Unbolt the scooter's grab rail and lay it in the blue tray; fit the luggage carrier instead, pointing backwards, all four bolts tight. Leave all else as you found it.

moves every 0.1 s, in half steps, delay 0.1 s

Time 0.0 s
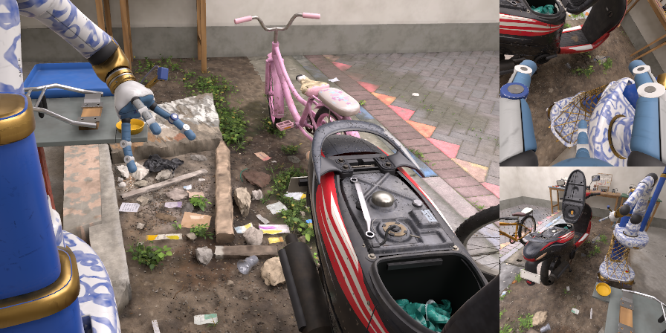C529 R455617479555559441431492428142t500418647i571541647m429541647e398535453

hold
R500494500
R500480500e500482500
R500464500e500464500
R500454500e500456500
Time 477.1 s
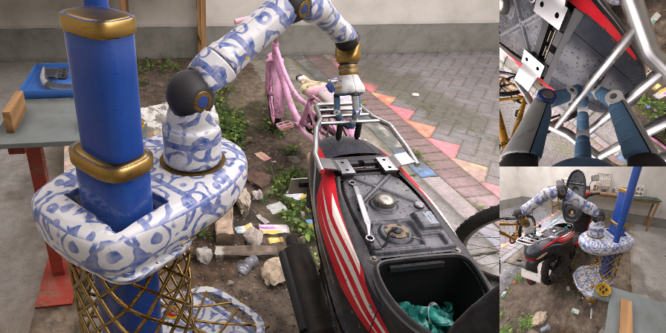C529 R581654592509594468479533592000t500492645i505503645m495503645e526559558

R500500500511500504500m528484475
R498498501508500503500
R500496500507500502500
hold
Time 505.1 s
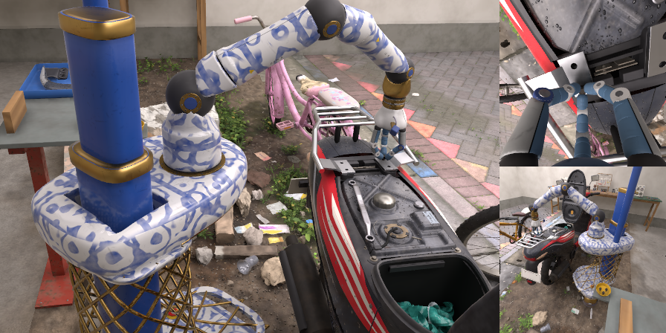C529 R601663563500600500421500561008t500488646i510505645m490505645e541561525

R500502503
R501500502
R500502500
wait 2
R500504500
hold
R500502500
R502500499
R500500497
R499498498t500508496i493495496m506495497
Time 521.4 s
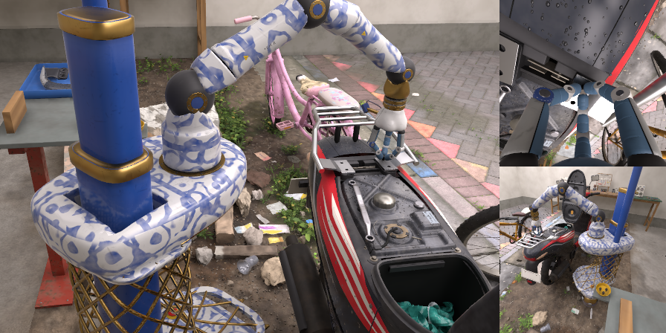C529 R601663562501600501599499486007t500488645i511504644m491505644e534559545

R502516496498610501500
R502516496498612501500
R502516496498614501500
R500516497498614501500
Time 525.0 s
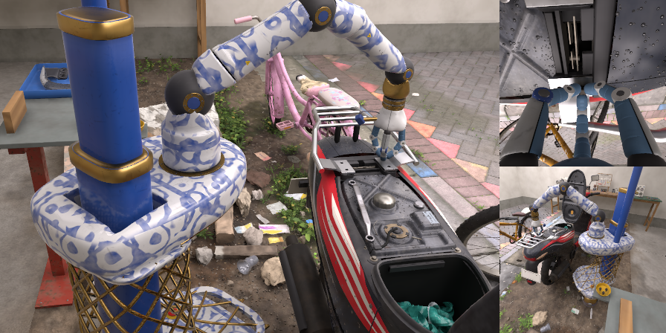C529 R601663563501600501534499594007t500489645i510505643m490505643e537559535

hold
R503524495497454503500
R505520493497408503500
R505516493498390501500
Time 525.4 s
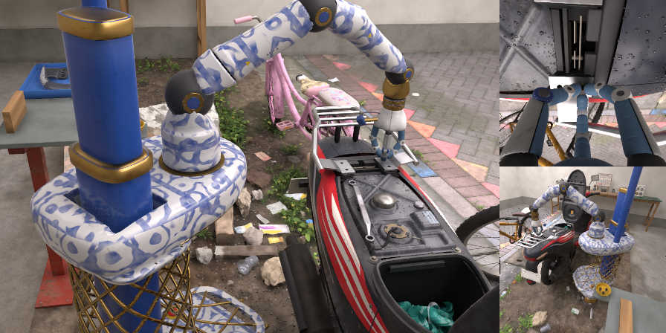C529 R601663563501600500511500599007t500489645i510506643m490505643e539560532

R503512495500386500500
R503510495500388500500
R503508495500398500500
R503510495500434500500
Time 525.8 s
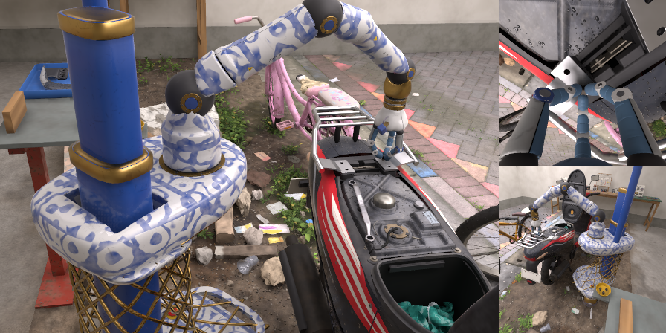C529 R601663562500600500435500576007t500490644i510507644m490506644e541561526

R502512496
R502514496
R502516496
hold
hold
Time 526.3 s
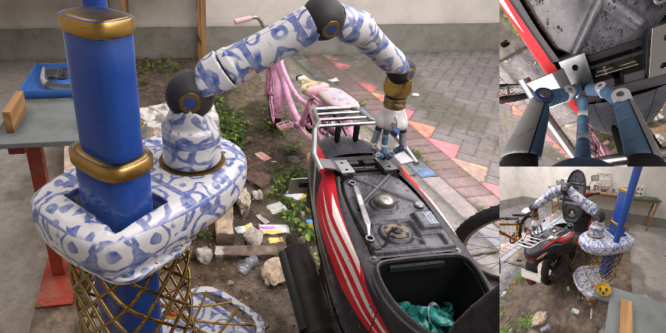C529 R601663562500600501421500562007t500490644i510507644m489506644e541561525

R503516495498546501500
R502516496498592501500
R503516497497608500500
R503516497497610500500
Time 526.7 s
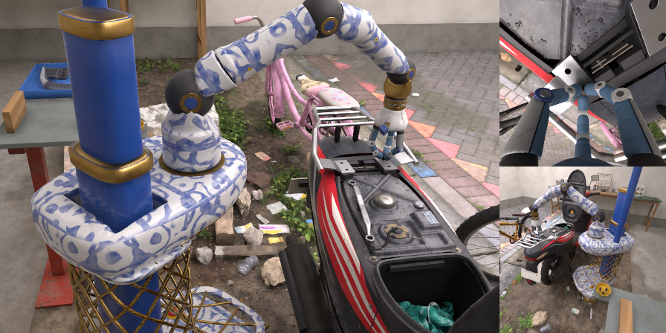C529 R601663562500600501463499593007t500490644i510506644m490507644e540560529

R505516496498612501500
R503516495498612501500
R503516495497612500500
R505516496497612500500
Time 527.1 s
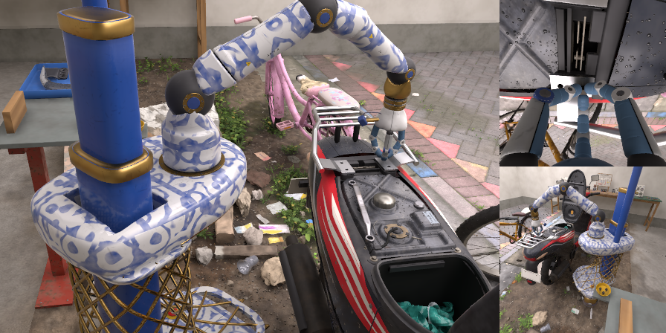C529 R601663562500600501544499590007t500489645i511505644m491506644e537559535

R505516496497612500500
R503516495497614500500
R502516496497612500500
R502516496498612501500
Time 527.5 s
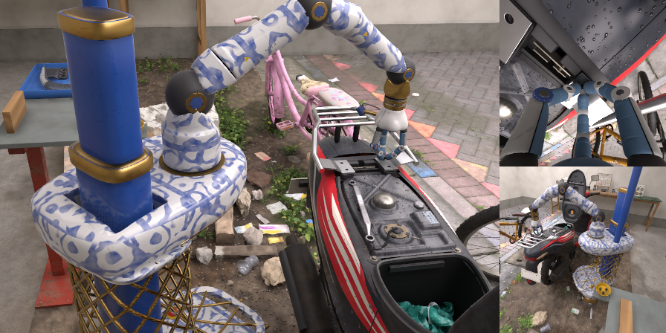C529 R601663562500600501596499527007t500488645i512503644m492505643e535559542

R502516496498610501500
R502516496497612500500
R502516496497614500500
R502516496498614501500
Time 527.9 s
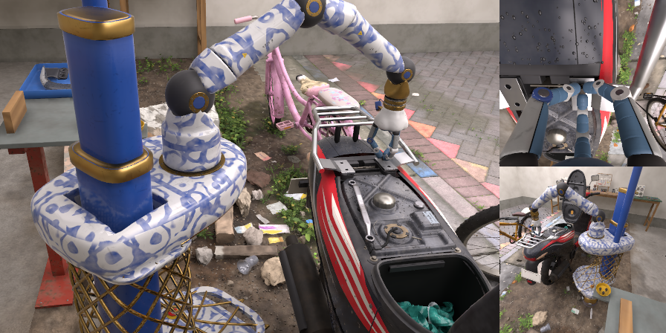C529 R601663562500600501585500447007t500487645i511502644m491504643e533560548

R502516496498612501500
R503516497496612501500
R503516497496612501500
R503516497497612500500
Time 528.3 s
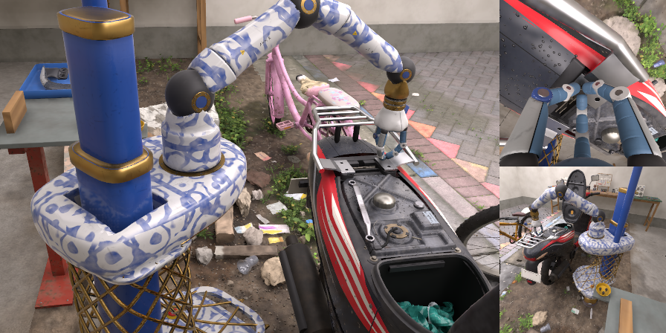C529 R601663562500600500518500402008t500487645i510502643m490504644e531562554

R503514497499612498500
R503510497499612498500
R503508497498612501500
R503508497498604501500
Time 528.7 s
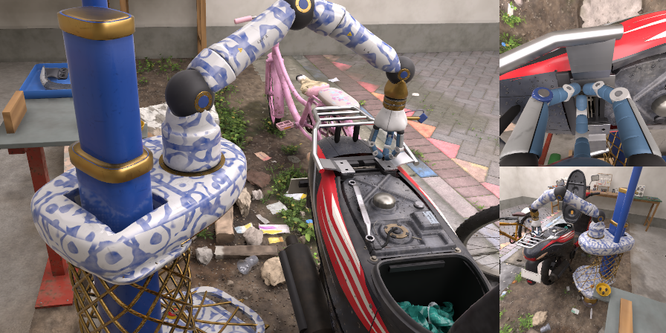C529 R601663562500600500439500421007t500488645i509504644m489504644e529565559

R503508497499564498500
R502508496499524498500
hold
hold
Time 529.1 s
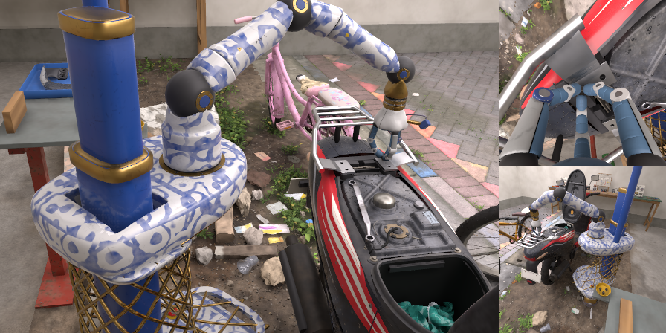C529 R601663562500600500419500441007t500488645i509505644m488505644e528566561

R503510497500454500500i491493495
R503512497500408500500
R502514496500390500500
R500516497500388500500m514498495
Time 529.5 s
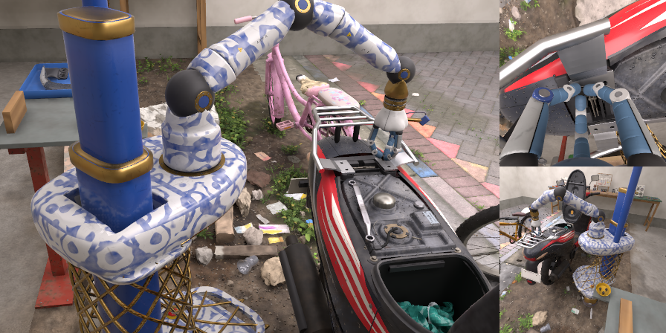C529 R601663562500600500461500408007t500488645i508505644m488503644e529564558

R498518494500388500500
R499520493500388500500i491495495m512497495
R502522493498388501500
R505522493498388501500
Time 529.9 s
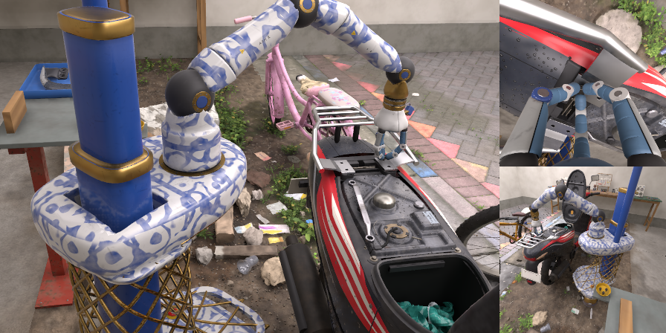C529 R601663562501600500542500409008t500486646i509503644m489502643e531561552

R506524495500388503500
R505524496500388503500
R504526499500388500500
R502526499500390500500
